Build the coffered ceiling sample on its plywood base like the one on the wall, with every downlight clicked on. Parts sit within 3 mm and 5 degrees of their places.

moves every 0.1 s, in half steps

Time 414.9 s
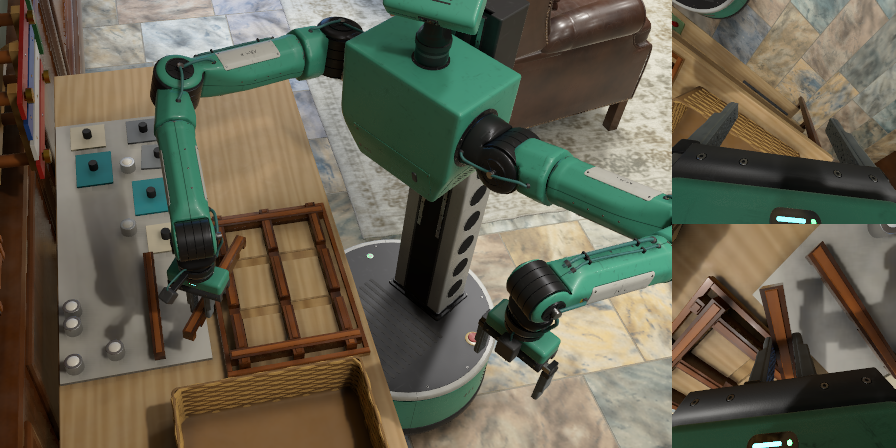C547 R448835493500600500407500535021e431762583 L584787432500600500569500428110e665748475

R535498518499540498500
R533498519500540500500e502488499
R536496520502540499500e504484499
R536496520502540499500
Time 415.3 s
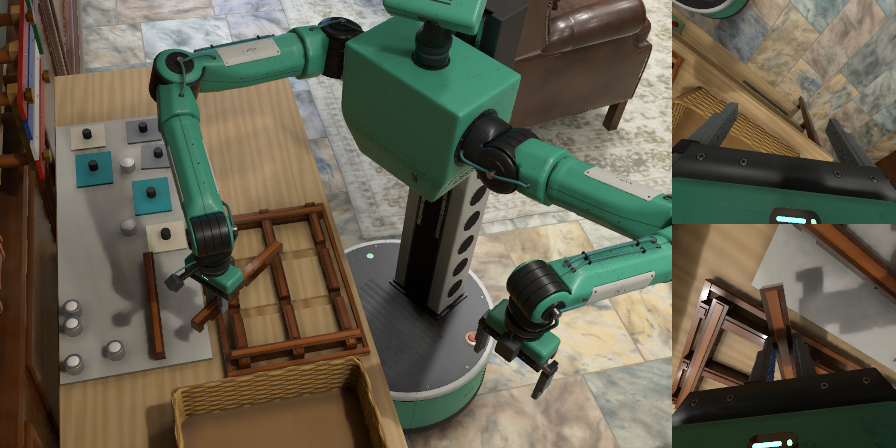C547 R456835497500600500421500561021e431759584 L584787432500600500569500428110e665748475

R535498518500540500500
R535498518500540500500
R535498518500540500500
R535498518500540500500
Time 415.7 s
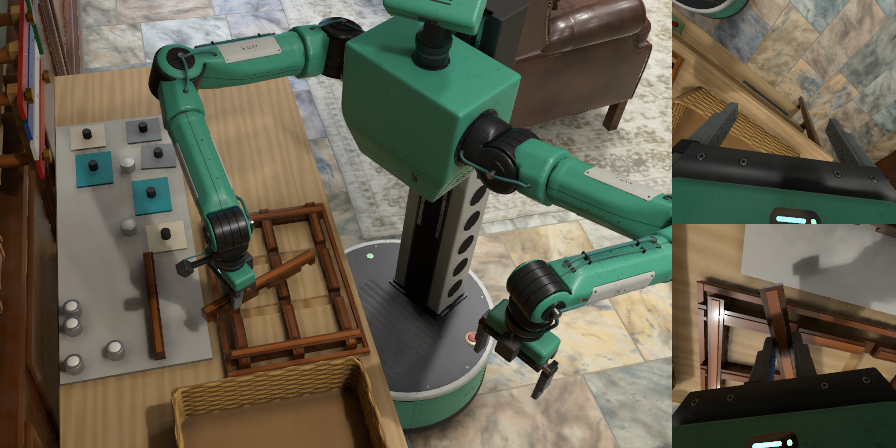C547 R463835500500600500442500582021e431756585 L584787432500600500569500428110e665748475

R536500520501538497500
R536502520501538497500
R533506519500540500500
R530512516500536500500
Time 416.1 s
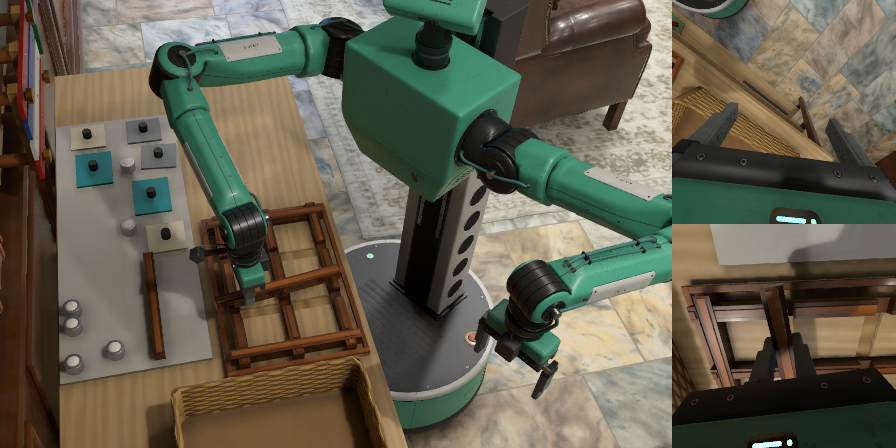C547 R470837504500600500467500595021e431755584 L584787432500600500569500428110e665748475

R523520514500526500500
R516518510500516500500
R506510506
hold
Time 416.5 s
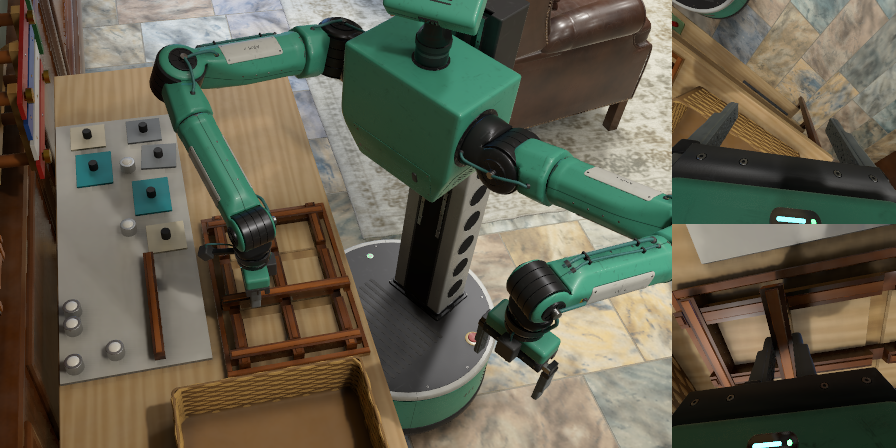C547 R473840505500600500477500597021e432755583 L584787432500600500569500428110e665748475

R499498503499500498500
R501496502
R501502502
R501514502
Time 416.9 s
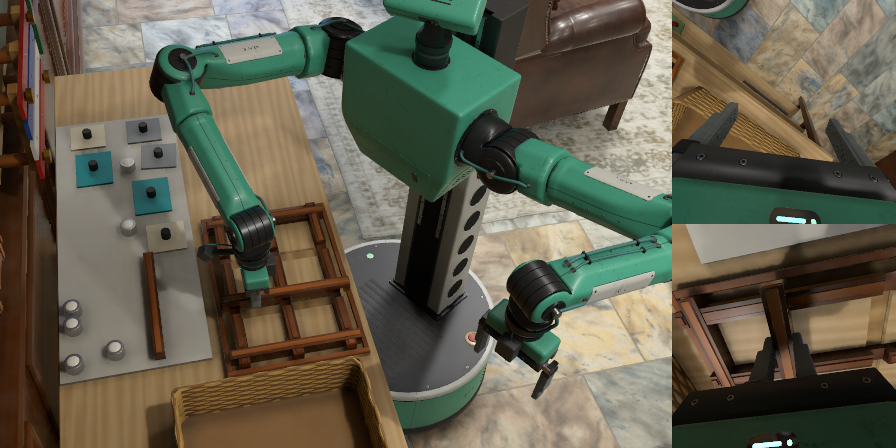C547 R473841505500600500477500597021e432756584 L584787432500600500569500428110e665748475

R499522503
R499520503
R501516502
R501516502
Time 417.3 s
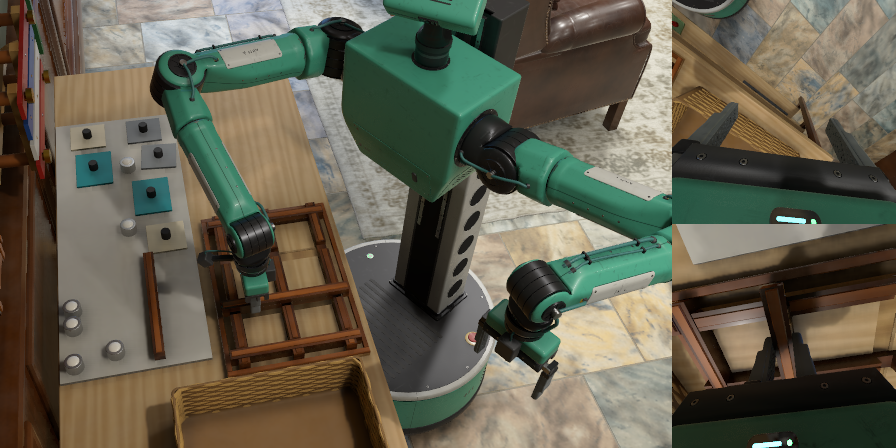C547 R473845505500600500477500597021e432758583 L584787432500600500569500428110e665748475

R501518504
R501520504
R501518502
R501514502
